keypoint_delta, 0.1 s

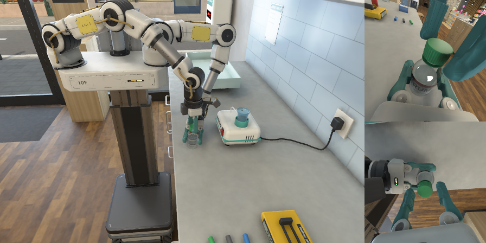R 38 489 693, 0 100 0, 26 0 -97, 44. L 38 557 686, -18 26 -95, -98 -1 18, 46. Camera 1496, 0 56 83, 100 1 0

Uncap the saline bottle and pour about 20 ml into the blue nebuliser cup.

R500503499500501500500501500 L500500500509500498491499502
